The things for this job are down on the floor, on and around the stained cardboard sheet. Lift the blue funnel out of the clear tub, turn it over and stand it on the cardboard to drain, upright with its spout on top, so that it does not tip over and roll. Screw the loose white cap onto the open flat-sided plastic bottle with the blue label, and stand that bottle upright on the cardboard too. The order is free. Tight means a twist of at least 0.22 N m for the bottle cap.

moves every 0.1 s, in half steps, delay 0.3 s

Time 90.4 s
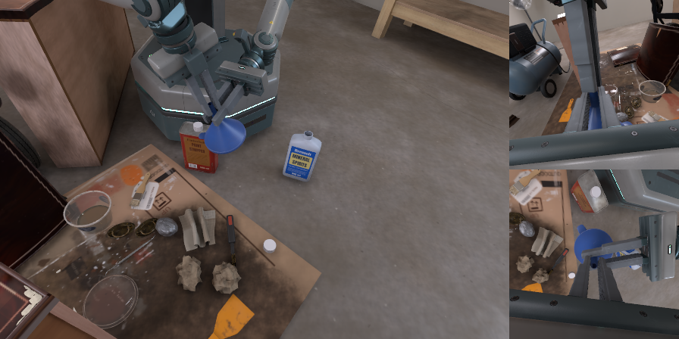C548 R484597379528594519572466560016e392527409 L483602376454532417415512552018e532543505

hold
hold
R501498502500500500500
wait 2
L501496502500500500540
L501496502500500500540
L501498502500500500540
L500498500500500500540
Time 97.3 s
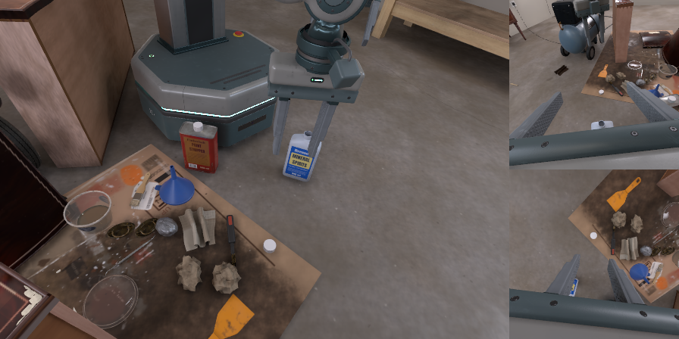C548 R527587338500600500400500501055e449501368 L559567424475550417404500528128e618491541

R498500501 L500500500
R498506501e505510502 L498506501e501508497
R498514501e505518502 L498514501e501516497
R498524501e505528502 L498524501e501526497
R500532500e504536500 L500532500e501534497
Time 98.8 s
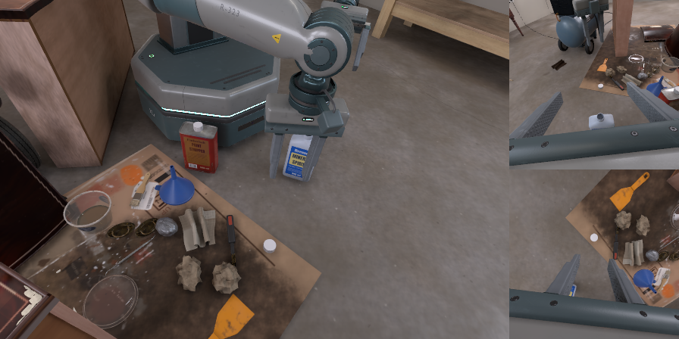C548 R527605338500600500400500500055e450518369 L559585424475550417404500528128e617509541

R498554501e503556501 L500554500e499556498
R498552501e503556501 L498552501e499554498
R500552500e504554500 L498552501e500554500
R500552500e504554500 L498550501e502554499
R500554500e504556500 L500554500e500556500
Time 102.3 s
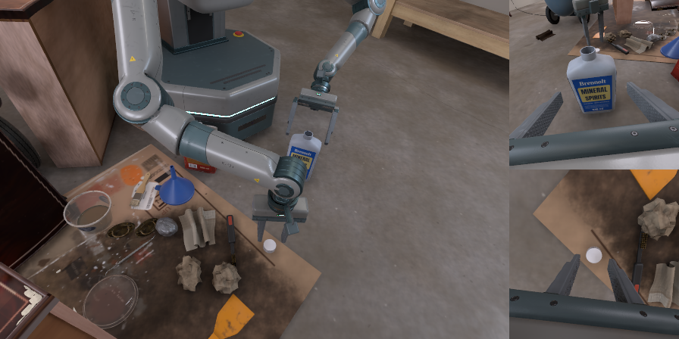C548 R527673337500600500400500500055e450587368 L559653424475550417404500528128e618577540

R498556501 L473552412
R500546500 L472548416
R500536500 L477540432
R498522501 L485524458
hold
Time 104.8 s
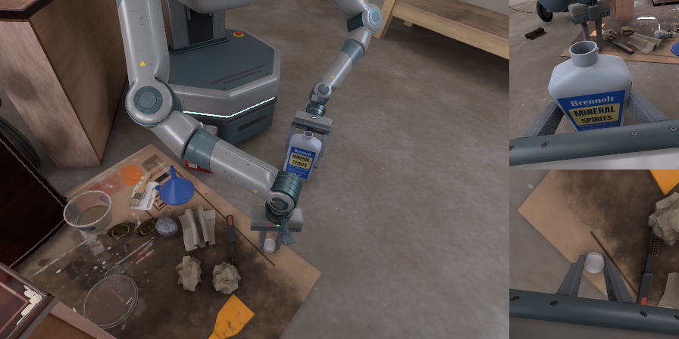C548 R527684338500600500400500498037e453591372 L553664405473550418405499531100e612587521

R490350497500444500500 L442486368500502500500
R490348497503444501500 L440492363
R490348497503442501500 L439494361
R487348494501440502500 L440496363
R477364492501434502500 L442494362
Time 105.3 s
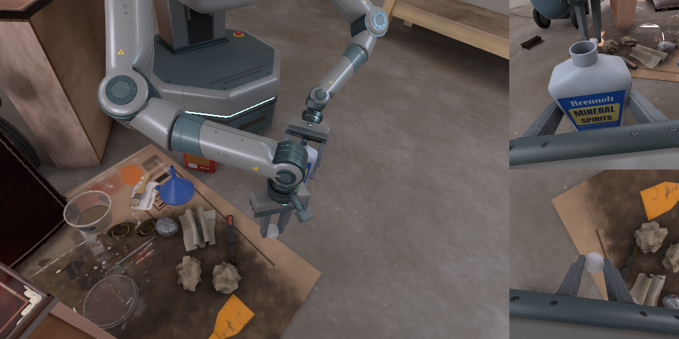C548 R525659337500600499406500467037e445581363 L545659385472550418405500532100e609584500

R464394485501424502500 L440494363500502500500
R454430482501422502500 L439494361
R456458481503432501500 L439494361
R466476486500450500500 L440498363
R482488492500472500500 L442500362499500498500
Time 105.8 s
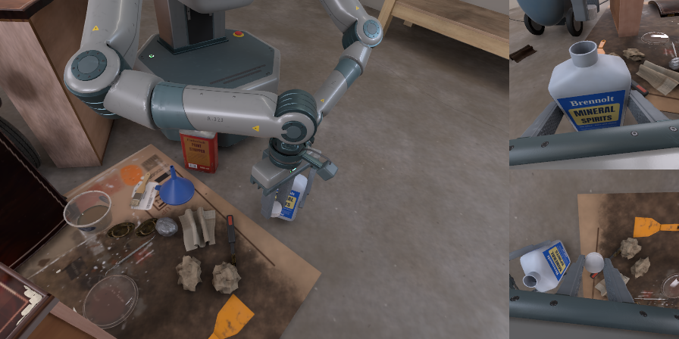C548 R522631335500600499429499430037e440567355 L533659357471550418406500533100e594584473

L450508382
L464516417
L481520454
L492520480
R500496500500500500500 L496514491500500500500
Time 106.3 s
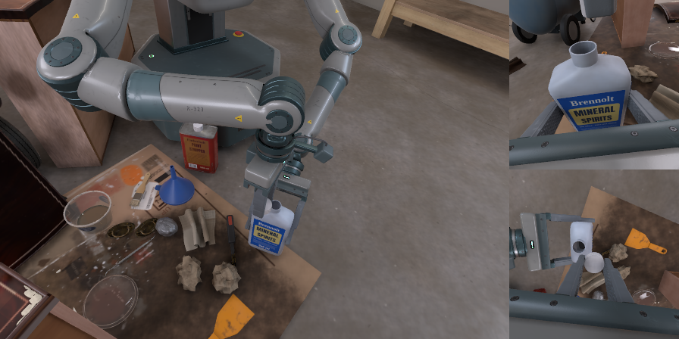C548 R516626333500600500456500410037e434562353 L521660329470550419406500535100e569582452

hold
hold
hold
hold
R506508498
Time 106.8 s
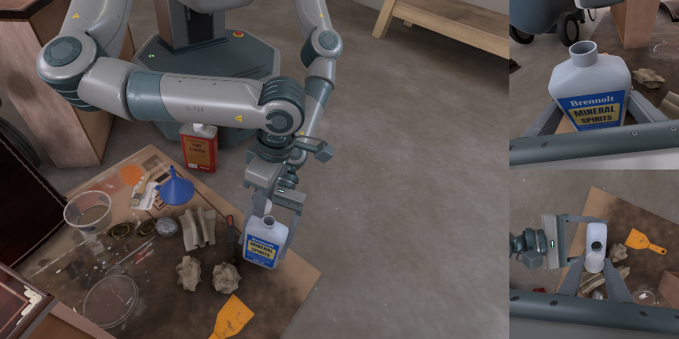C548 R516626332500600500456500410037e434562353 L518663323470550419406500535100e557585448

R512518493
R521530487
R526538483
R523538487
R513534490
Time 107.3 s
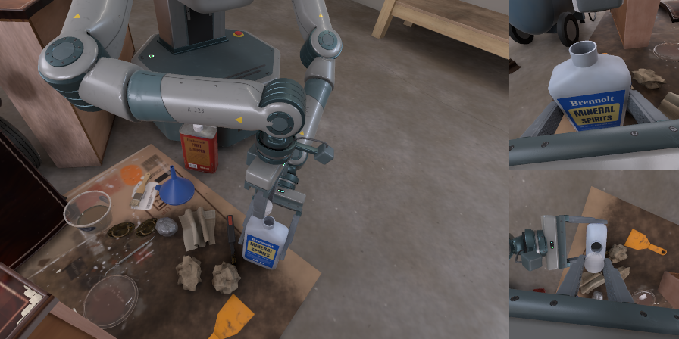C548 R517627332500600500456500410037e435563354 L518663323470550419406500535100e557585448

R506528498
R502524499
R500520500
R500516500
hold
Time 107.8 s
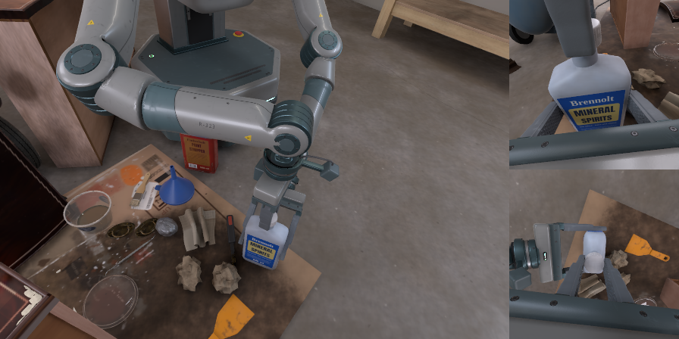C548 R520635330500600500456500410037e439565355 L518663323470550419406500535100e557585448

hold
hold
R500502500500522500500
R500502500500548500500 L501500502500498500500
R500502500500586500500
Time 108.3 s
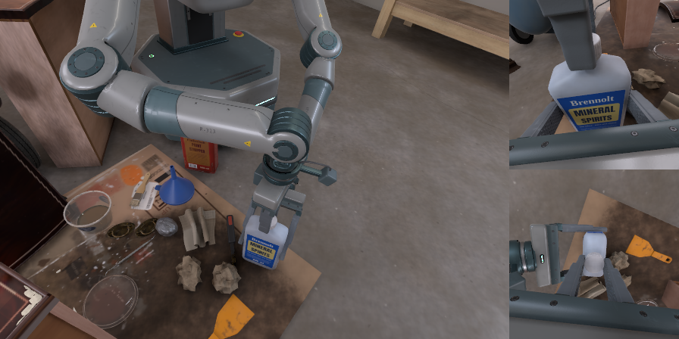C548 R520638329500600500456500410037e440567355 L518663323470550419406500535100e557585448

R500502500500616500500 L503500501500496500500
R499502498500636500500 L503500501500494500500
R499502498500644500500
R499502498498648501500 L503500501500494500500
R499502498498648501500 L503500503500494500500
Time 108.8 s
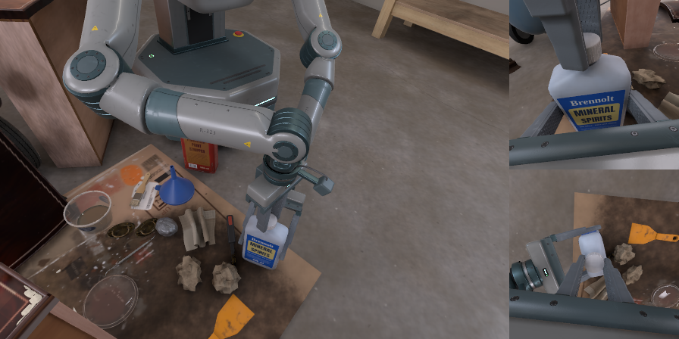C548 R520638329500600500426500433037e440569356 L518663323470550419406500534100e557585448

R499502498500648500500
R497502497500648500500 L503500503500494500500
R497502497500650500500
R495502498498650501500e507530517 L505500502500494500500
R495502498498650501500 L505500502500494500500
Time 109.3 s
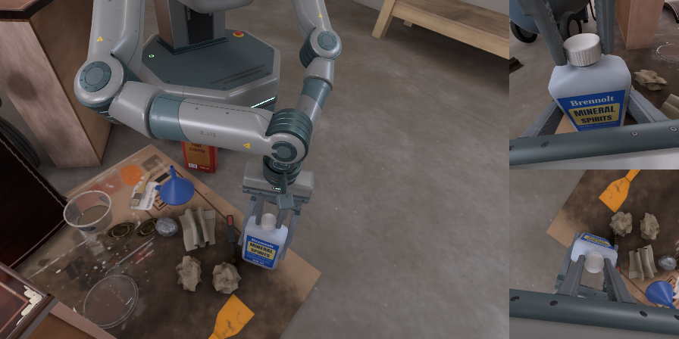C548 R520638329500600500403500525037e441574359 L518663323473550418405500531100e557585448

R496502500500648500500 L505500502500494500500
R496502500500648500500 L505500502500494500500
R496502500500648500500 L507500501500494500500
R494502500500650500500 L506500500500494500500
R494502500501650502500 L506500500500494500500
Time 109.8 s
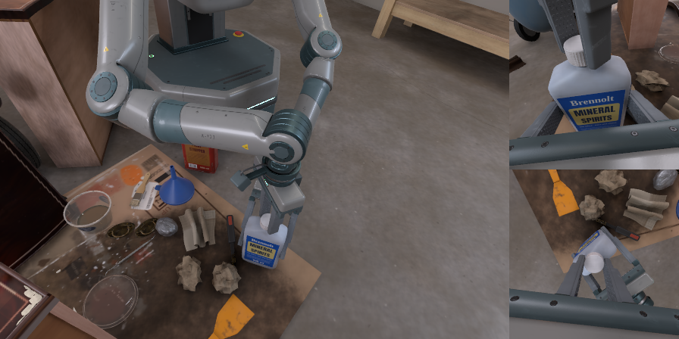C548 R520638329501600500471500596037e443580362 L518663323475550417404500529100e557585448

R494502502501650502500 L506500500500494500500
R496502502501648502500 L506500500500494500500
R497502503499648503500 L506500500500494500500
R497502503500648500500 L508500499500494500500
R497502503500650500500 L507500497500494500500
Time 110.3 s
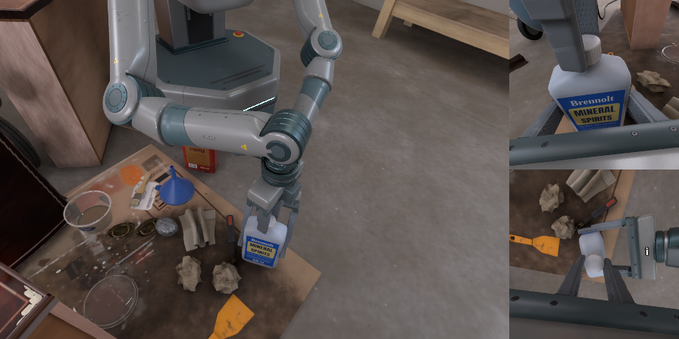C548 R520638329501600500566499575037e446588368 L518663323477550417403500526100e557585448

R497502503500650500500 L506500498500494500500
R499502503500650500500 L506500498500494500500
R499502503500648500500 L506500498500494500500
R499502503500648500500e542526539 L506500498502494499500
R499502503500646500500e529518529 L506500498502494499500
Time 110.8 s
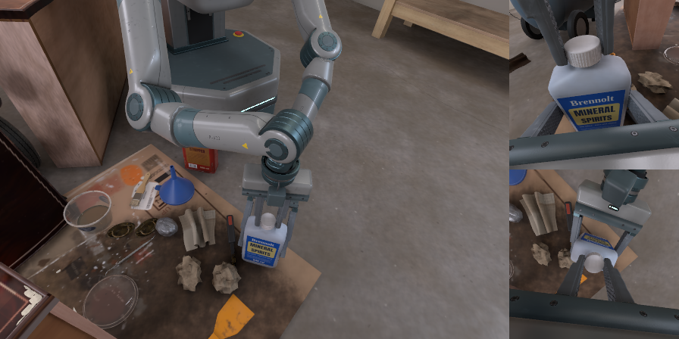C548 R520638329500600499599500483037e453595375 L519663323479550416403500524100e557586449

R499502503499634498500e515510516 L504500498502494499500
R499502503499618498500e507504508 L504500498502494499500
R501502502500596500500e504502505
R501502502500578500500e503502503
R501500502500562500500 L504500498500496500500
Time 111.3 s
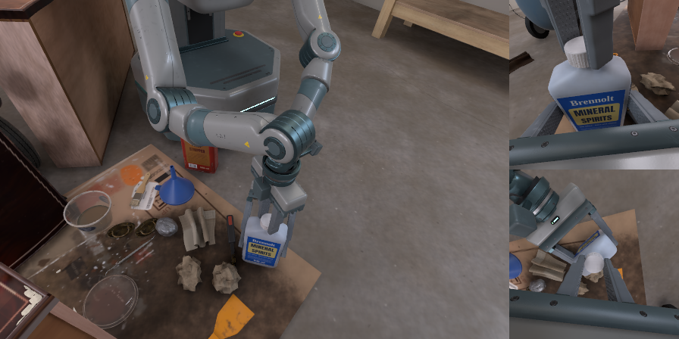C548 R520638329500600500539500408037e460600382 L519663323482550415402500521100e557587449

R501500502499548498500e501502502
R501500502499536498500
R501500502499526498500
hold
R501500502500510500500
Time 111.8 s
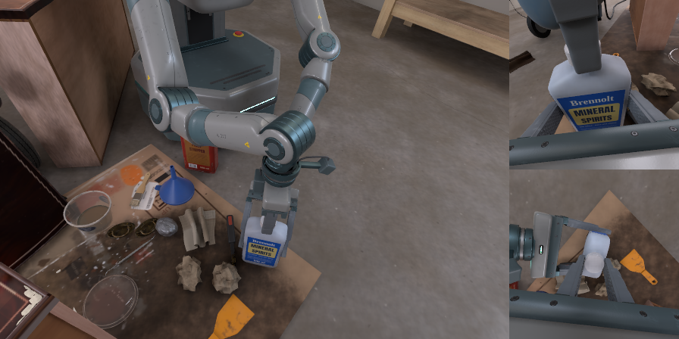C548 R520638329500600500487500401037e461600382 L519663323483550415402500519100e556587449

hold
hold
hold
L501496502500500500500
hold
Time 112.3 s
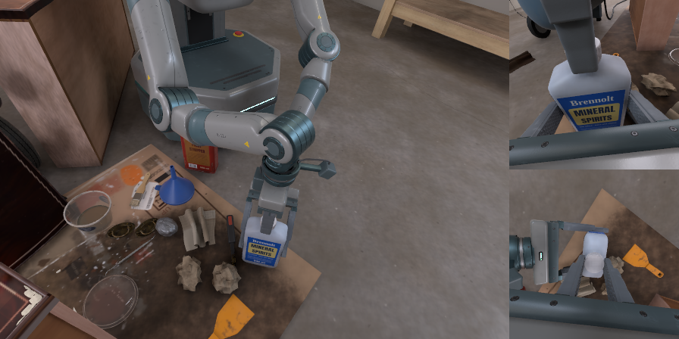C548 R520639329500600500477500403037e461600383 L519663323483550415402500519100e556587449

hold
hold
L500496500500500500500
hold
hold
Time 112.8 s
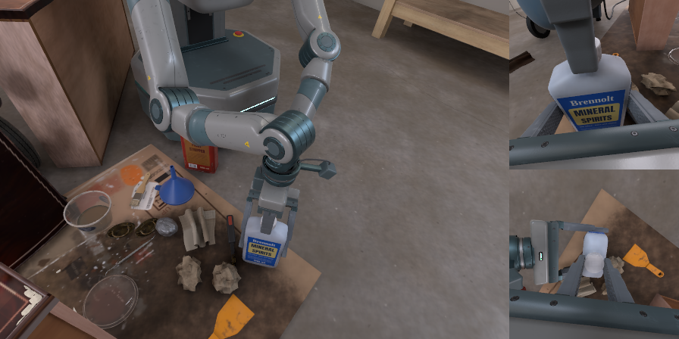C548 R520639330500600500476500403037e461600383 L519663323482550415402500520100e557587449

hold
R500500500500502500533 L500496500500500500528
hold
hold
hold
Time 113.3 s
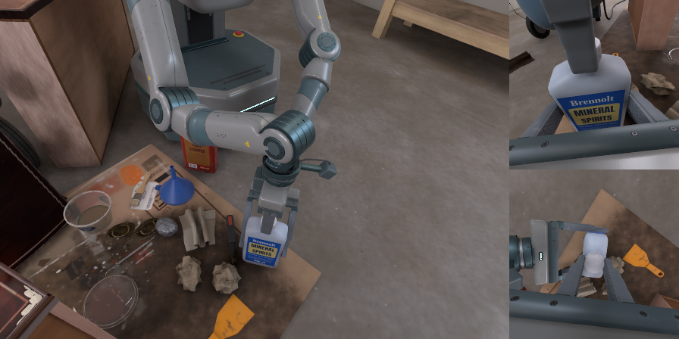C548 R520639330500600500476500403037e461600383 L519663323482550415402500520100e557586449

R500492500497500499500e493498494 L500496506500498500500
R502474499496500495500e480494487 L505494524500494500500
R502452499490500491500e466494481 L513488549
R506426498482500482500e458500487 L518474581
R507410495474500474500 L522464603
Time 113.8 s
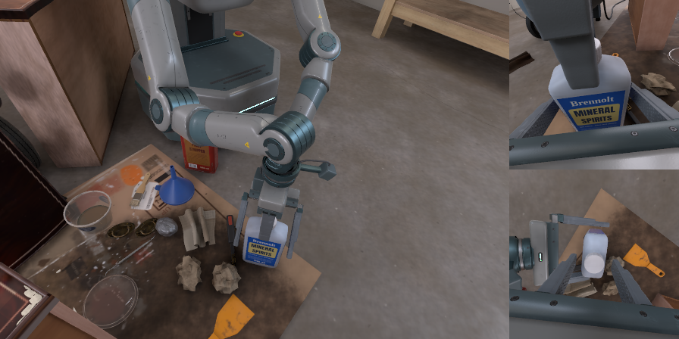C548 R520639329500600500475500403070e461600383 L519663323482550415402500520128e557586449

R510402492469498465500 L519462605
R510402492468498463500 L515468589
R508416493471500466500 L508478557
R509434494476500473500 L505486528
R505458496
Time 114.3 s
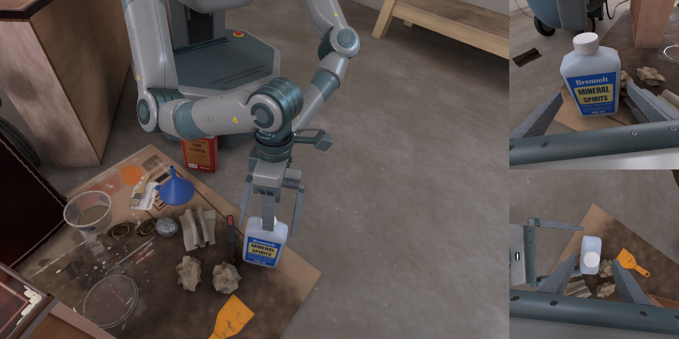C548 R521625328513598487475490404070e453601381 L522659338485550415402500517128e575585457

R503478497493500492500 L502496504
R500490500
hold
hold
hold
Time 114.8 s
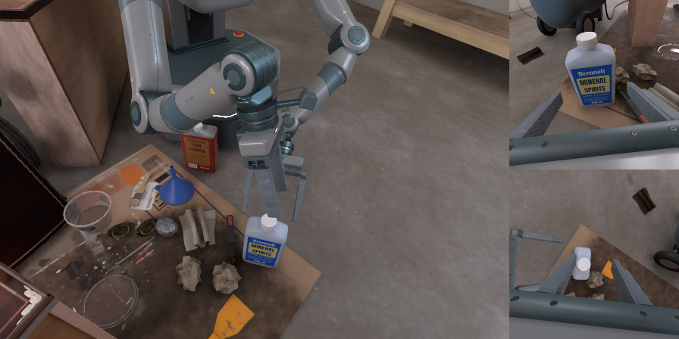C548 R523613327529592473473481406070e449604383 L524656345485550415402500518128e581584462

hold
hold
hold
hold
hold
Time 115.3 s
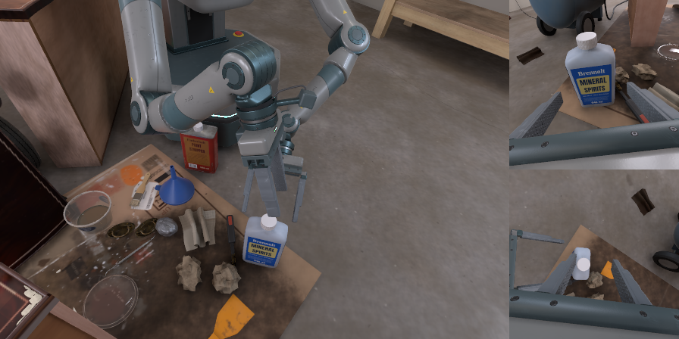C548 R523613327530591472473481406070e448604383 L524656345484550415402500518128e581584462

hold
hold
hold
hold
hold
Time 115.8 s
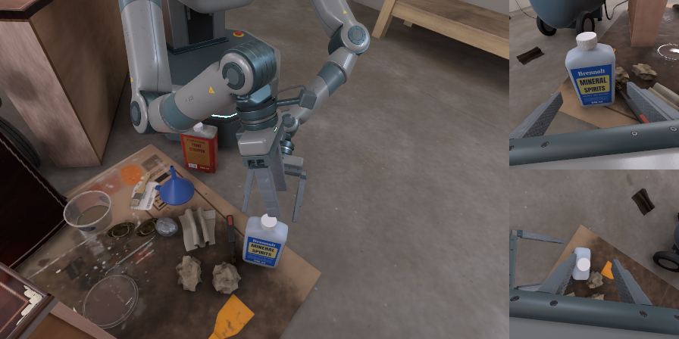C548 R523613327530591472473481406070e449604383 L524656345484550415402500518128e581584462

hold
hold
hold
hold
hold
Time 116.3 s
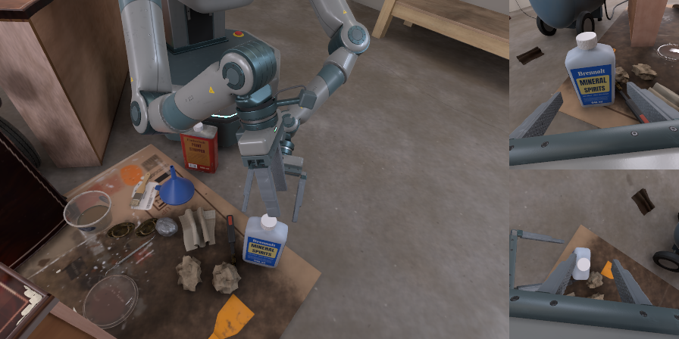C548 R523613327530591472473481406070e449604383 L524656345484550415402500518128e581584462

hold
hold
hold
hold
hold
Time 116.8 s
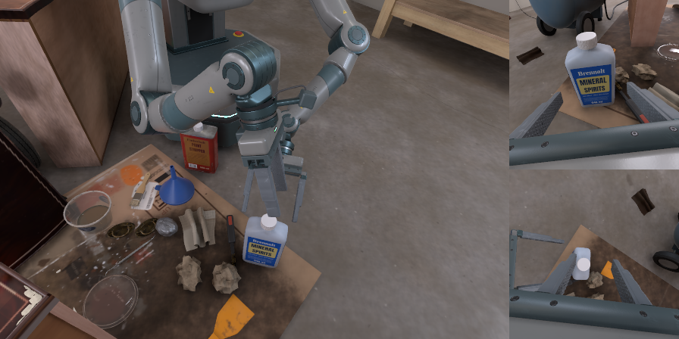C548 R523613327530591472473481406070e449604383 L524656345484550415402500518128e581584462

done
